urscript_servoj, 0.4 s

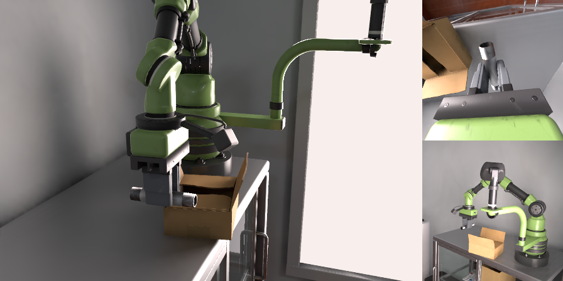R joints -14 54 77 -15 56 85, 382 93 115, 1 0 -100, 100 6 1, 21. Camera 885 337 358, -91 -31 -28, -32 95 0
servoj([-0.2386, 0.9469, 1.3433, -0.2613, 0.9853, 1.4912])
rq_move(199)

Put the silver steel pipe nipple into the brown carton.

servoj([-0.3351, 0.5666, 1.8985, -0.2073, 0.7891, 1.5855])
rq_move(222)
